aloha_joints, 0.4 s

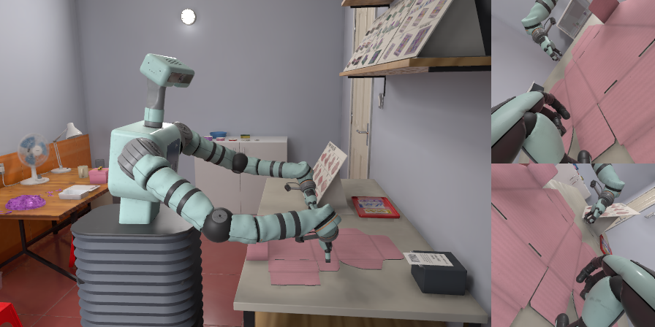R joints 56 36 -29 58 112 -80 -53, 623 -182 44, 17 11 -98, 14 98 14, 31, tips 13 9 91, 13 70 91, 5 36 62. L joints 58 39 -40 60 117 -71 -53, 621 167 45, 18 -11 -98, -15 98 -14, 32, tips 13 -9 91, 13 -70 91, 5 -37 63. Torso joints 225. Base. Camera 433 -1316 573, -5 98 -20, 100 5 -2
[1.018, 0.685, -0.694, 1.051, 2.034, -1.243, -0.927, 0.40, 0.013, -0.009, 0.091, 0.013, -0.070, 0.091, 0.005, -0.037, 0.063, 0.972, 0.624, -0.505, 1.010, 1.952, -1.391, -0.918, 0.39, 0.013, 0.009, 0.091, 0.013, 0.070, 0.091, 0.005, 0.036, 0.062, 0.225, 0.000, 0.000, 0.000]

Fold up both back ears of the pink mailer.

[1.008, 0.674, -0.699, 1.056, 1.957, -1.167, -0.935, 0.40, 0.013, -0.009, 0.091, 0.013, -0.070, 0.091, 0.005, -0.037, 0.063, 0.963, 0.608, -0.503, 1.007, 1.879, -1.317, -0.948, 0.39, 0.013, 0.009, 0.091, 0.013, 0.070, 0.091, 0.005, 0.036, 0.063, 0.225, 0.000, 0.000, 0.000]
